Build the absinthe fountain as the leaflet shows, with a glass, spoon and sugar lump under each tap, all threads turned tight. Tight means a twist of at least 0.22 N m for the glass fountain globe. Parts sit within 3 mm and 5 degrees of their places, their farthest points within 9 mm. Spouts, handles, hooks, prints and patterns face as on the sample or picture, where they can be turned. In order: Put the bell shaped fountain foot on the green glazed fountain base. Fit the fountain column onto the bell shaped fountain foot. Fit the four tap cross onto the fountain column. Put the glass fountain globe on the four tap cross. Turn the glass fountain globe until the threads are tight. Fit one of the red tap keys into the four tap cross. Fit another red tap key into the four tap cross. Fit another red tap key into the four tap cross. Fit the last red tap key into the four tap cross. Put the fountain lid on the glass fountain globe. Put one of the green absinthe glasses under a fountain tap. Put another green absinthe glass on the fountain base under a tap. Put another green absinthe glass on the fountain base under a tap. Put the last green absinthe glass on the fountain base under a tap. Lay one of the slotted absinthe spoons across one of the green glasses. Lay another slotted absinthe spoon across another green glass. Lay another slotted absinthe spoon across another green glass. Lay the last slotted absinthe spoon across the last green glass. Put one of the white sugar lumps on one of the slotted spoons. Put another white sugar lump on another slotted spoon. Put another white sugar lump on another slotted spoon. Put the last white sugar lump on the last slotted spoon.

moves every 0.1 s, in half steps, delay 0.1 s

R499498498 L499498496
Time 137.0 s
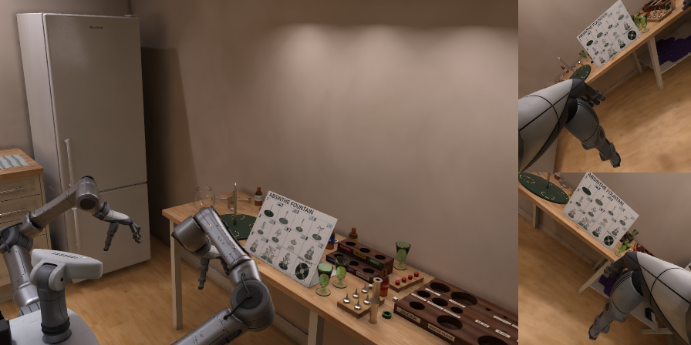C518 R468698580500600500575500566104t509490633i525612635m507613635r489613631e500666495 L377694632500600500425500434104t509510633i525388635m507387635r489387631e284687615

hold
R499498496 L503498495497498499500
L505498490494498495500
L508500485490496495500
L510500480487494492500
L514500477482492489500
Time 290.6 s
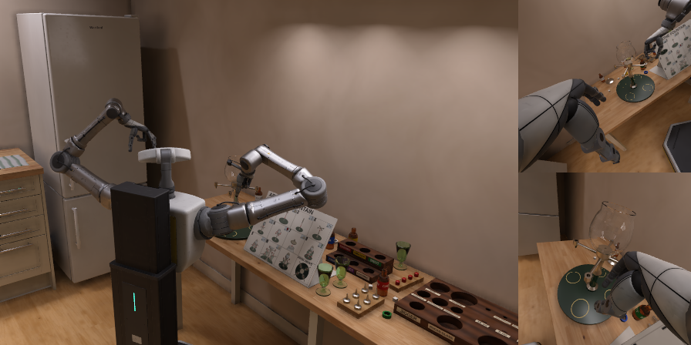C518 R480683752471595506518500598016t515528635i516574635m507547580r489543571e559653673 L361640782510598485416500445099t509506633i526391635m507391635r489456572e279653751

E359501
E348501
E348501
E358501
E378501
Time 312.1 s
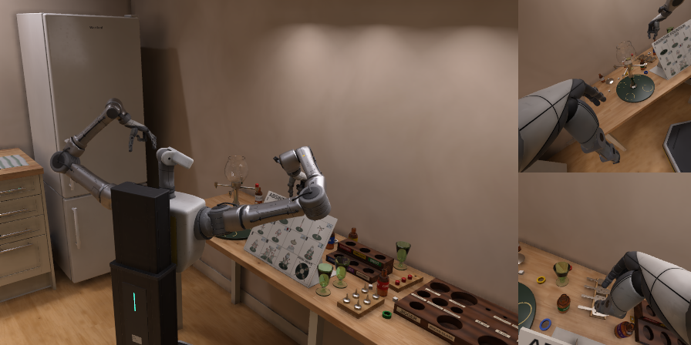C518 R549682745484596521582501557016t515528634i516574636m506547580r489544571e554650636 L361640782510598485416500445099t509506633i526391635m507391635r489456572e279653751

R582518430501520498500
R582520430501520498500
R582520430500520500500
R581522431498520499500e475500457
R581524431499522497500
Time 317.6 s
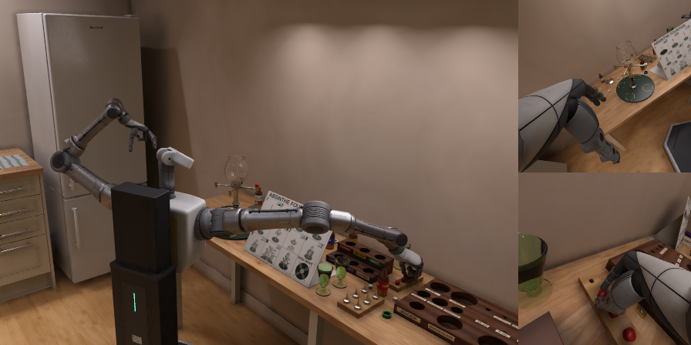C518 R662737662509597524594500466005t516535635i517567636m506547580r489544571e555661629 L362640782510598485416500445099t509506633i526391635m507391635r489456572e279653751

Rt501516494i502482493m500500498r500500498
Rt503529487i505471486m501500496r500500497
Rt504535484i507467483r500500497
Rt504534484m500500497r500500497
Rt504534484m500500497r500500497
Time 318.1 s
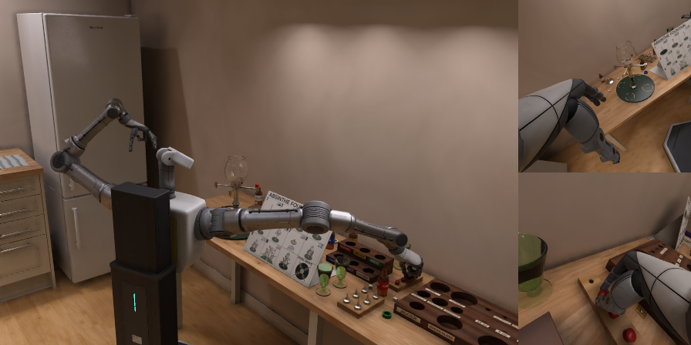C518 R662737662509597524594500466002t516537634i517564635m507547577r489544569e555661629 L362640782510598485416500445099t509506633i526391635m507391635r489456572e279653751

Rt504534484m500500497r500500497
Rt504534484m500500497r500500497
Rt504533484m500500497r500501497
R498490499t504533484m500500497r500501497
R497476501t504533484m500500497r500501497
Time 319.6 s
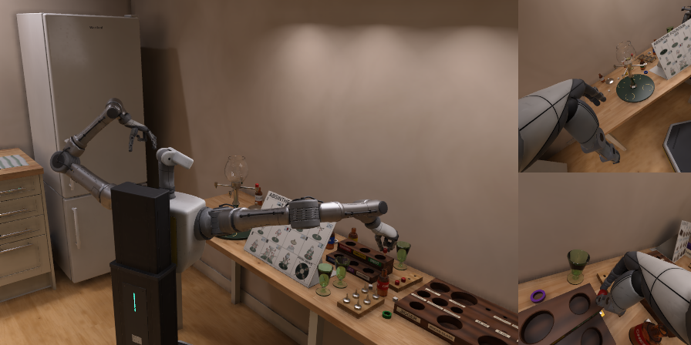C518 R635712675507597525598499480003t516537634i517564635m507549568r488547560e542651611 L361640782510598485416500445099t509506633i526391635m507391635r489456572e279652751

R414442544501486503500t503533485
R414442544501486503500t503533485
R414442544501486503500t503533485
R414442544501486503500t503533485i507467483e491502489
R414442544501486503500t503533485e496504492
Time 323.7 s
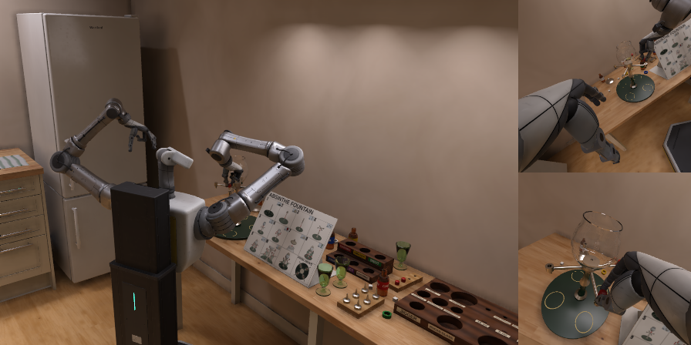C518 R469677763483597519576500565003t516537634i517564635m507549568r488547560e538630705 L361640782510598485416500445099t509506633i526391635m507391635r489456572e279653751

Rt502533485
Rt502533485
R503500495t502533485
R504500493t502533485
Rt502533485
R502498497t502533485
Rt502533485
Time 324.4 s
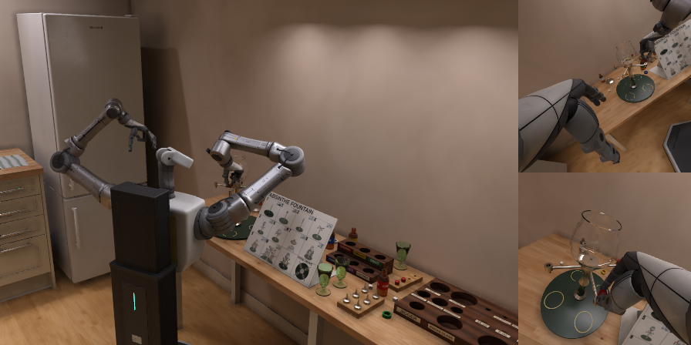C518 R469677762483597519576500565003t516537634i517564635m507549568r488547560e538630704 L361640782510598485416500445099t509506633i526391635m507391635r489456572e279653751

Rt502533485
R502502497t502533485
R502508497t502533485
R501514498503500499500t502533485
R501516498t502533485
R499514497t502533485
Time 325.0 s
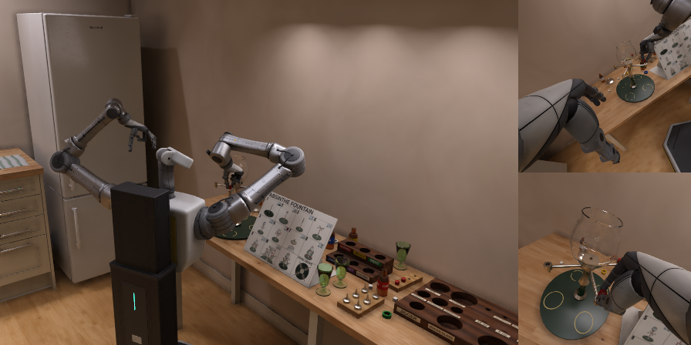C518 R470679762483597520576499565003t516537634i517564635m507549568r488547560e539631705 L361640782510598485416500445099t509506633i526391635m507391635r489456572e279653751

R501514496t501533485
R502516497t501533485
R501514498t501533485
R499514497t501533485
R502512497t501533485
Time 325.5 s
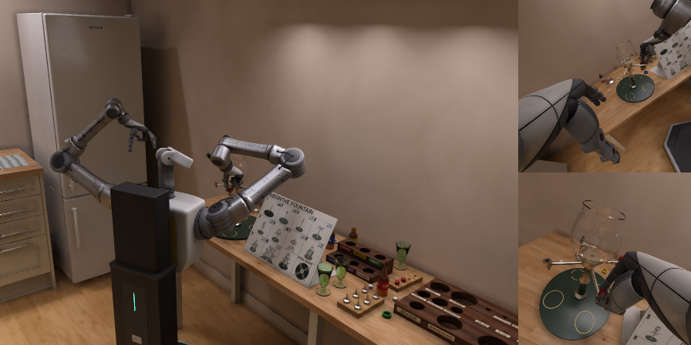C518 R469683762483596521576499565003t516537634i517564635m507549568r488547560e539633706 L361640782510598485416500445099t509506633i526391635m507391635r489456572e279653751

Rt501533485
R502504497t501533485
R501500498t501533485
R501498496t501533485
R501496496t501533485
Rt501533485
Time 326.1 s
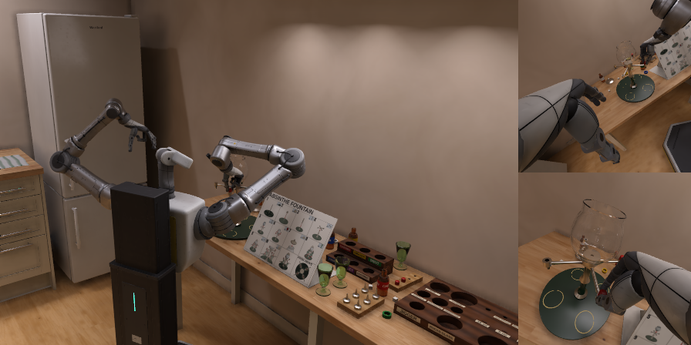C518 R470683762483596520576499565003t516537634i517564635m507549568r488547560e539633706 L361641782510598485416500445099t509506633i526391635m507391635r489456572e279653751

Rt501533485
Rt501533485
Rt501533485
Rt500517494i503482493
Rt500499500i500499500
Ri500501500
hold
Rt500500499i500500499
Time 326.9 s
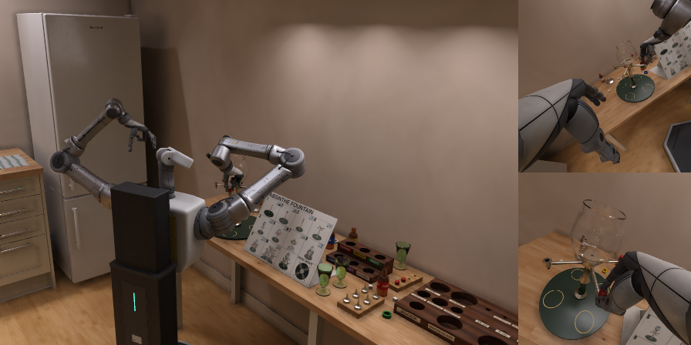C518 R469682762483597520576499565006t516535634i517567636m507549568r488547560e539633706 L361640782510598485416500445099t509506633i526391635m507391635r489456572e279653751

Rt500499500
Rt499495500i499504500m500500501
Rt499494500i499506500m500500502r500498505
Rm500499508r501497507
Rt500498500i500502500m500499505r501497507
Rm499499507r500499506
Rm499500506
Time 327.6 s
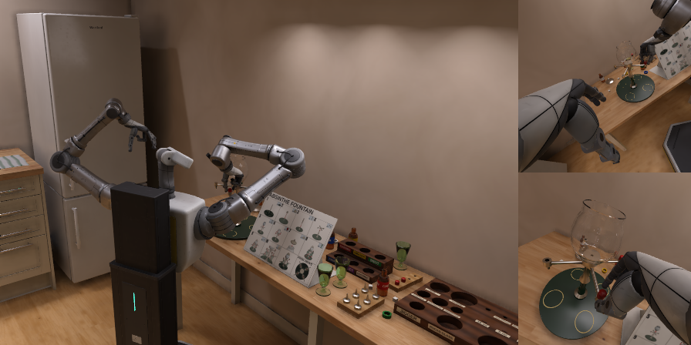C518 R469682762483597520576499565015t515529634i516573635m507547574r489544567e539633706 L361640782510598485416500445099t509506633i526391635m507391635r489456572e279653751

Rr500500503
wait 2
Rm500500501 E499500
E497500
E496500
hold
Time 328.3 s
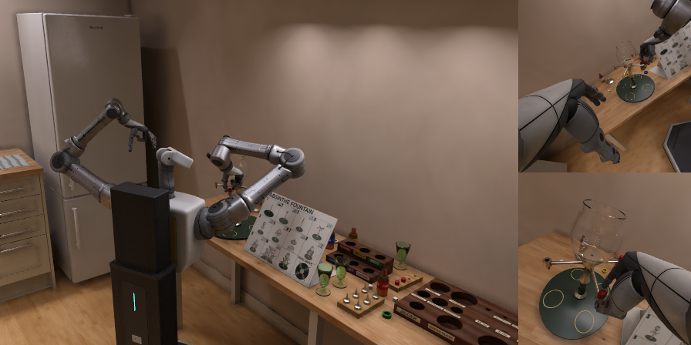C518 R469682762483597520576499565015t515529634i516573636m507547580r489544571e539633706 L361640782510598485416500445099t509506633i526391635m507391635r489456572e279653751

hold
hold
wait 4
R503482495
R508464491t500499501i500501500
R516452482500502500500
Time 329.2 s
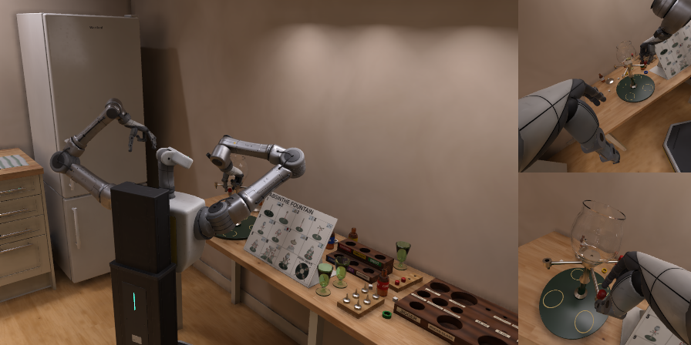C518 R470681762483597520576499565015t515529634i516573636m507547580r489544571e539632705 L361641782510598485416500445099t509506633i526391635m507391635r489456572e279653751

R526448474500504500500t500499500
R546458465498510499500e519488444
R567474458498514499500e528500430
R583484449497518498500e536510418
R591486444496522500500e536516411
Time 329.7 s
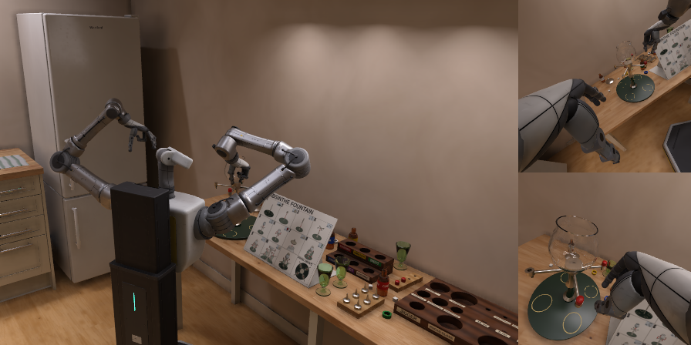C518 R482670754486597521581500558016t515528634i516574636m507547580r489544571e546630687 L361640782510598485416500445099t509506633i526391635m507391635r489456572e279653751

R592486442496522500500e530518408
R593486443497522498500
R593486443495522497500
R592486442495522497500
R593486443497522498500
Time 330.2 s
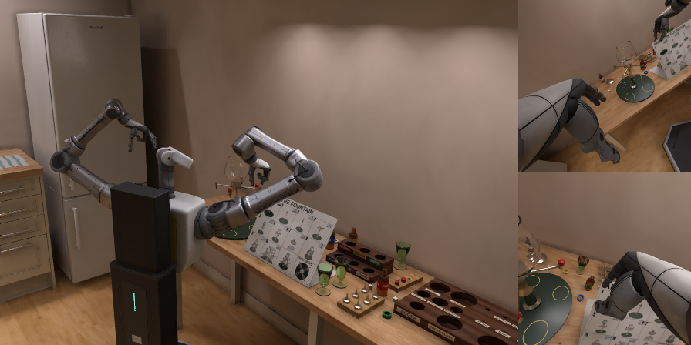C518 R505667740490597520591501542016t515528634i516574636m507547580r489544571e552635666 L361640782510598485416500445099t509506633i526391635m507391635r489456572e279653751

R593486443497522498500
R594484442495522497500
R593484443495522497500
R592486445497522498500
R592488445497522498500
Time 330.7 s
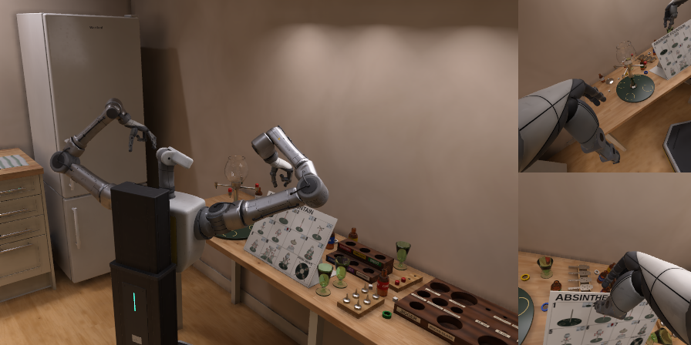C518 R531663725495598518597501523016t515528634i516574636m507547580r489544571e553642642 L361640782510598485416500445099t509506633i526391635m507391635r489456572e279653751

R593492443495522497500
R593498443495522497500
R592506445497524498500
R592516445497524498500
R591524447497524498500
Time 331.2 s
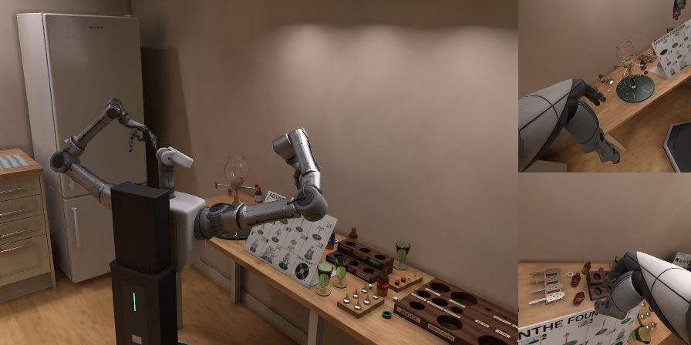C518 R559662708499599515600501500016t515528634i516574636m507547580r489544571e548649622 L361640782510598485416500445099t509506633i526391635m507391635r489456572e279653751

R588532447497524498500e486518463
R585542450497522498500
R583548451496522500500
R582554453496522500500
R580556454498522499500
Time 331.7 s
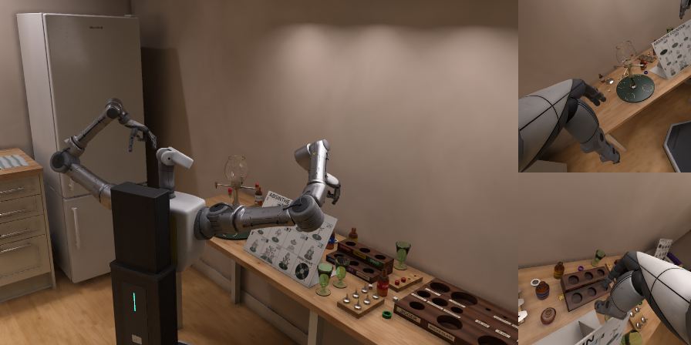C518 R582673694501599511598502479016t515528634i516574636m507547580r489544571e543652612 L361640782510598485416500445099t509506633i526391635m507391635r489456572e279653751

R580558454498522499500
R580558454496522500500
R580558454496522500500e503506502
R580558454497522501500
R579558455498522499500
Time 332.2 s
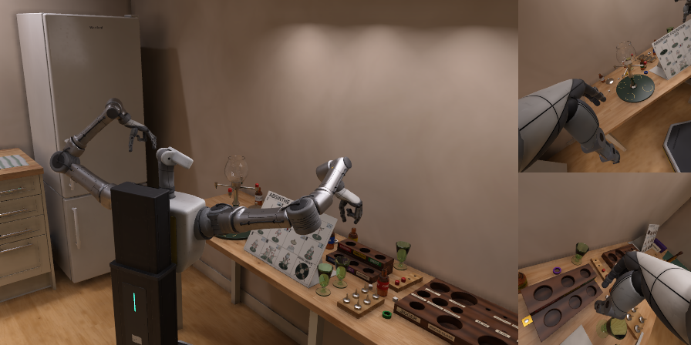C518 R602688683501600508592502462016t515528634i516574636m507547580r489544571e542653610 L361640782510598485416500445099t509506633i526391635m507391635r489456572e279653751

R579558455496522500500
R579558455496522500500
R579558455497522498500
R580558454497522498500
R580558454496522500500
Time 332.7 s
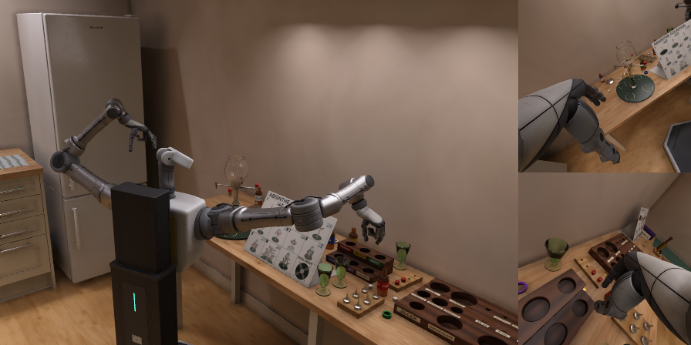C518 R624704670501600505583502444016t515528634i516574636m507547580r489544571e545653615 L361640782510598485416500445099t509506633i526391635m507391635r489456572e279653751

R580558456496522500500
R579558458497520498500
R574554459497520498500
R564546463497518498500
R548534474497512498500
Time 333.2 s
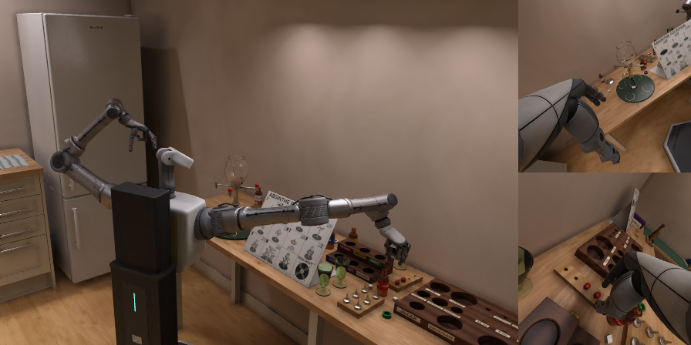C518 R645720657499600502570502428016t515528634i516574636m507547580r489544571e554656630 L362640782510598485416500445099t509506633i526391635m507391635r489456572e279653751

R530522483497508498500
R513508494499504497500
R503500499
hold
hold
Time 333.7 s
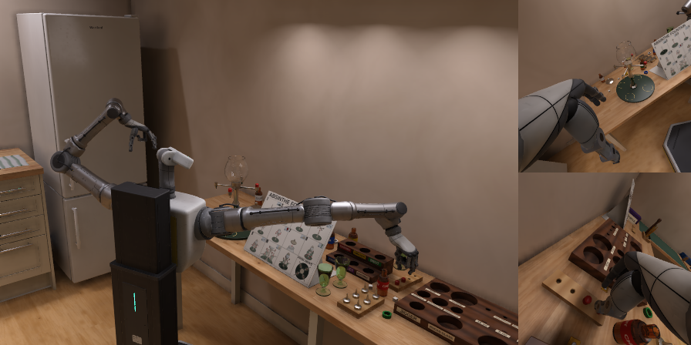C518 R653725653500600500564500423016t515528634i516574636m507547580r489544571e557659637 L361640782510598485416500445099t509506633i526391635m507391635r489456572e279653751

hold
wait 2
R496496500
R493496503
hold
hold
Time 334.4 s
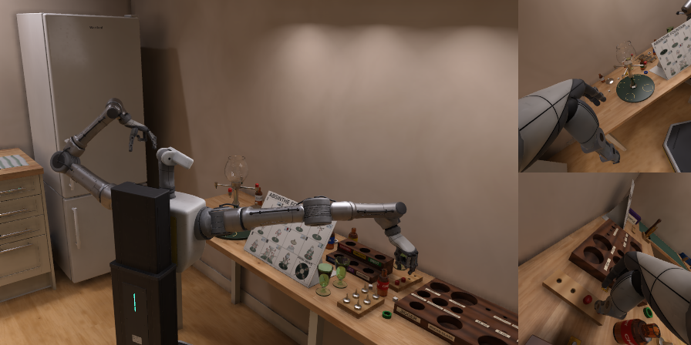C518 R652725654500600500565500424016t515528634i516574636m507547580r489544571e557659637 L362640782510598485416500445099t509506633i526391635m507391635r489456572e279653751

R500512504
R502528511
R502538511e510508525
R500540507e509510520
R500532504500500500500
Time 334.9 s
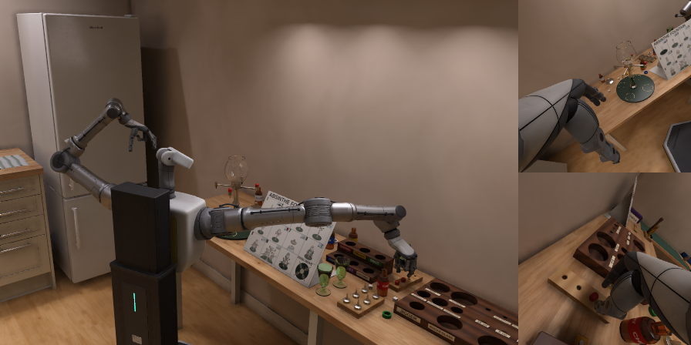C518 R653731656500600500564500424016t515528634i516574636m507547580r489544571e558661640 L362640782510598485416500445099t509506633i526391635m507391635r489456572e279653751

R498522499
R497508498
hold
hold
Rt500501500i500498500
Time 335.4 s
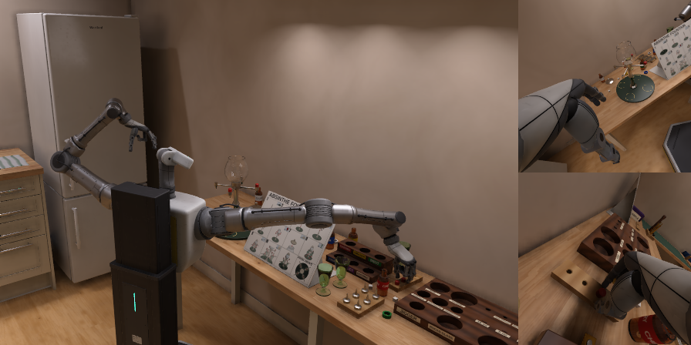C518 R653737656500600500564500424016t515528634i516574636m507547580r489544571e559663642 L362640782510598485416500445099t509506633i526391635m507391635r489456572e279653751

Rt501504500i500494500
hold
Rt501504500i500494500
Rt500503501i500494500
Rt500503500i500498499
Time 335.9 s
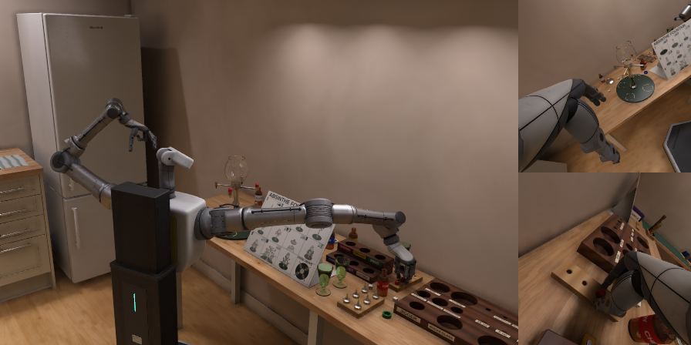C518 R653737656500600500564500424009t516532634i517568636m507547580r489544571e559663642 L362640782510598485416500445099t509506633i526391635m507391635r489456572e279653751

R497498501t501504500i500500499
Rt500501500i500499500
Rt501513496i502485496m500500498r500500499
Rt502524491i505473489m500500496r500500497
Rt504534485i507466483
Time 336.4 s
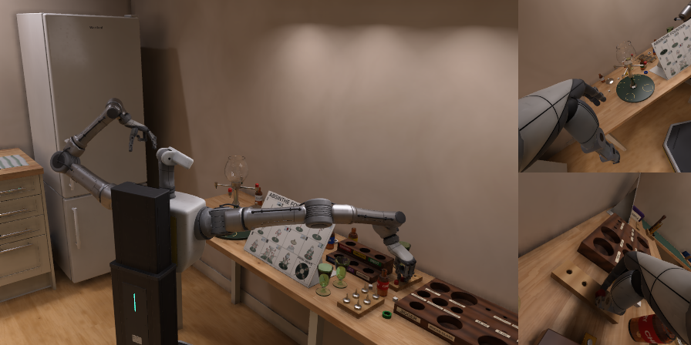C518 R653737656500600500564500424004t516535634i517564635m507547579r489544571e559663642 L362640782510598485416500445099t509506633i526391635m507391635r489456572e279653751

Rt504533485m500500497r500500497
Rt504533485m500500497r500500497
Rt504533485m500500497r500500497
Rt504532485i507467483m500500497r500500497
R498494499t504532485m500500497r500501497
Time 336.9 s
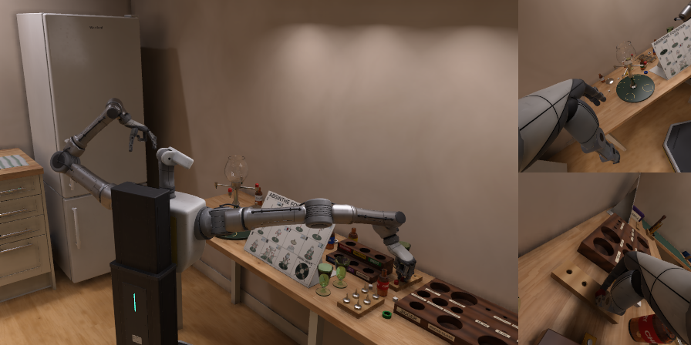C518 R653737656500600500564500424003t516537634i517563635m507548574r489544565e559663642 L362640782510598485416500445099t509506633i526391635m507391635r489456572e279653751

R498480499t504532486m500500497r500501497
R497464498t504532486m500500497r500501497
R496444495500496500500t504532486m500500497
R495428492500494500500t504532485m500500497r500501498
R491426496500494500500t504532485m500501498
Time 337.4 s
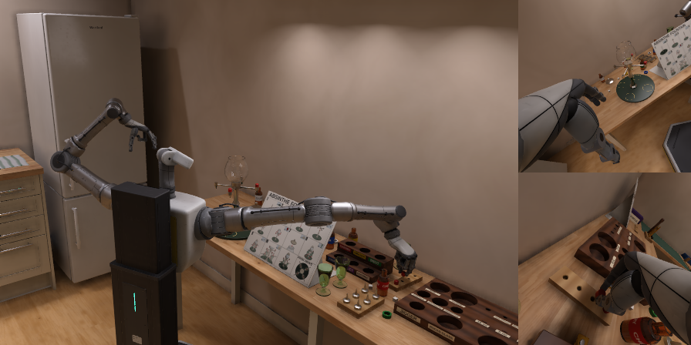C518 R653728656500600500566500425003t516537634i517563635m507548569r489545561e558660640 L362640782510598485416500445099t509506633i526391635m507391635r489456572e279653751

R483434504500492500500t503532486r500502499
R467442526500490500500t503532486
R448450548500488500500t503532486
R434458562500488500500t503532486
R426466571500488500500t503532486
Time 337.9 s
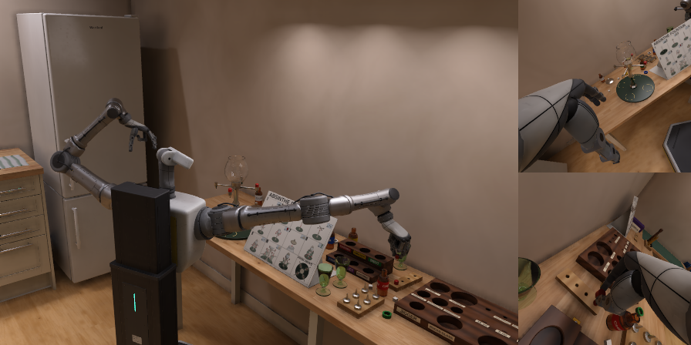C518 R643711664500600500573500432003t516537634i517563635m507549568r489547560e553654630 L361640782510598485416500445099t509506633i526391635m507391635r489456572e279653751

R424474577499488502500t503532486
R424480577499488502500t503532486
R425482580501488503500t503532486
R423482579501488503500t503532486
R423482579501488503500t503532486
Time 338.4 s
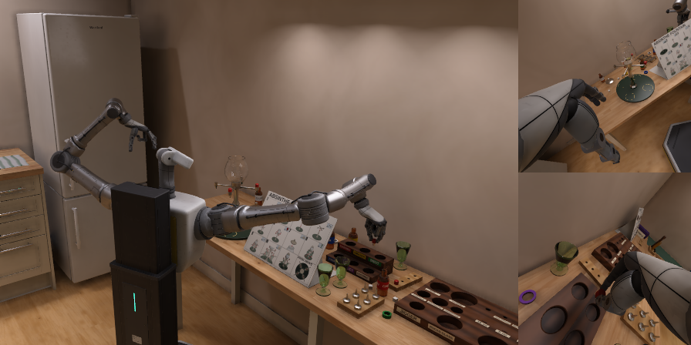C518 R623705685501600500580499441003t516537634i517563635m507549568r489547560e552653629 L361640782510598485416500445099t509506633i526391635m507391635r489456572e279653751

R425482580501490503500t503532486
R425482580501490503500t503532486
R423482579501488503500t503532486
R424482577500488500500t503532486e509488541
R423482579500488500500t503532486e509484549
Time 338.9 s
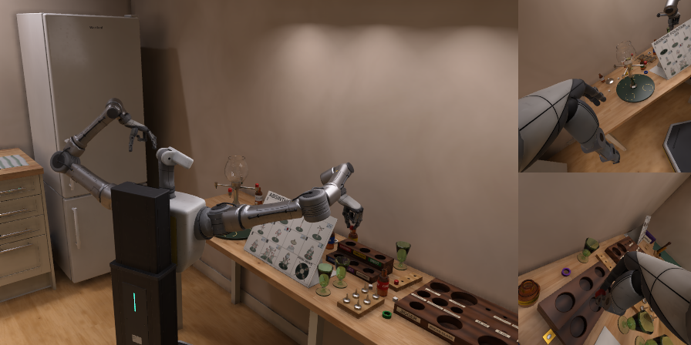C518 R605701705501600500586499448003t516537634i517563635m507549568r489547560e554652634 L361640782510598485416500445099t509506633i526391635m507391635r489456572e279653751

R423480579501488503500t503532486
R427482577501488503500t503532486
R427482577499488502500t503532486
R425482576499488502500t503532486i507466483
R427480577502488501500t503532486
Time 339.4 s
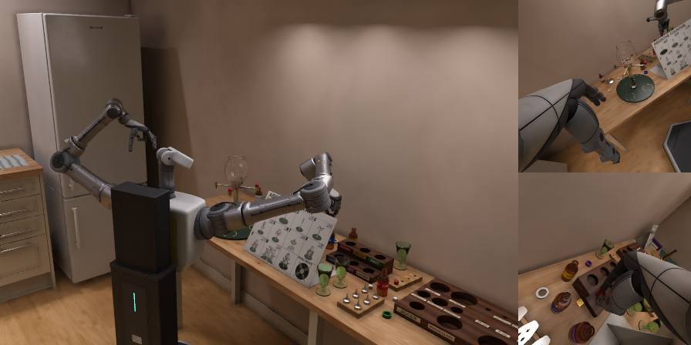C518 R583696729501600499591499459003t516537634i517563635m507549568r489547560e557648653 L361640782510598485416500445099t509506633i526391635m507391635r489456572e279653751

R427480577502488501500t503532486
R425482576500490500500t503532486e495482578
R425482576499490502500t503532486e487472580
R427480577501488503500t503532486e478460579
R428480575502488501500t503532486e468450577
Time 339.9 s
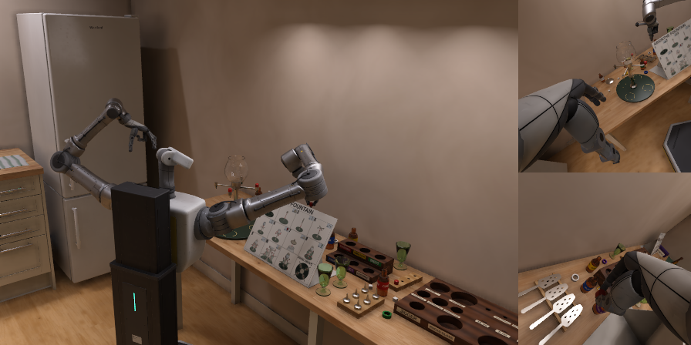C518 R565691748500600500595500468003t516537634i517563635m507549568r489547560e556643669 L361640782510598485416500445099t509506633i526391635m507391635r489456572e279653751

R426480574500488500500t503532486i507466482e459444578
R426480574500488500500t503532486e458452577
R428480575502488501500t503532486e453458577
R428482575502488501500t503532486e451464576
R428480575502488501500t503532486e451476576
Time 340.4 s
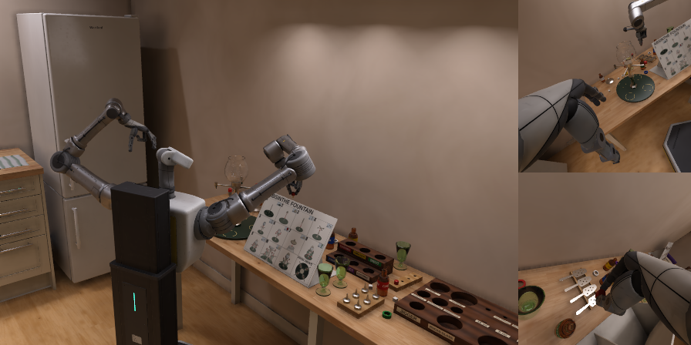C518 R545686769500600499598500479003t516537634i517563635m507549568r489547560e545630690 L361640782510598485416500445099t509506633i526391635m507391635r489456572e279653751

R429482573502488501500t503532486e453486577
R429482573502488501500t503532486
R428480575503488499500t503532486
R428482575501488498500t503532486
R428482575500488500500t503532486
